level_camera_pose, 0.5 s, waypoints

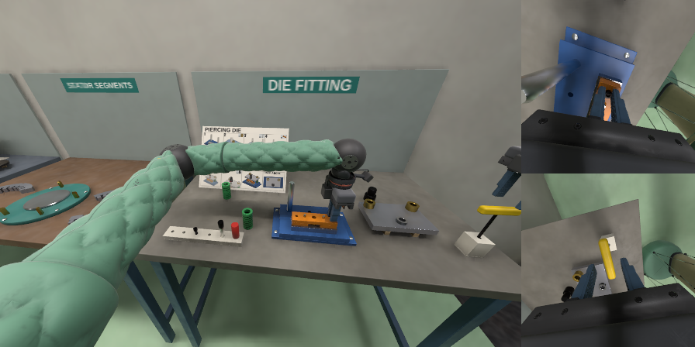R 636 273 355, 0 100 0, -11 0 -99, 44. L 228 389 420, 2 100 0, -3 0 -100, 12. Base. Camera 475, 0 49 87, 100 1 0
R659568339500600500489500401044 L557597355502600500497500400012 B500500500

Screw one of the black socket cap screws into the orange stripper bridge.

L557597355502600500527500404027
